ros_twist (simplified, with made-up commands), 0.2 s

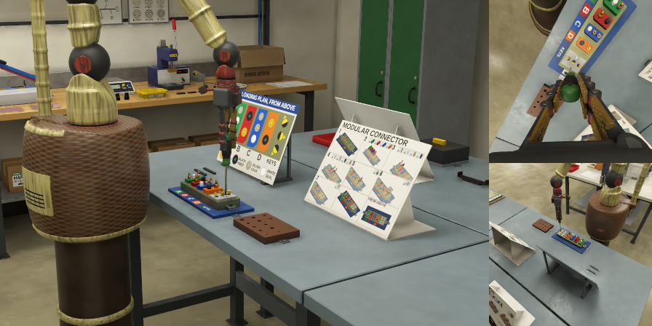R 292 -347 224, -1 1 -100, 93 36 0, 31. Base. Camera -1179 -1857 725, 69 67 -26, 70 -72 0

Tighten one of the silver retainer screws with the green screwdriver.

twist: {linear: {x: 0.001, y: 0.002, z: 0.000}, angular: {x: 0.00, y: 0.00, z: -2.11}}
gripper: {position: 0.000}
cmd_vel: {linear: {x: 0.000, y: 0.000}, angular: {z: 0.00}}
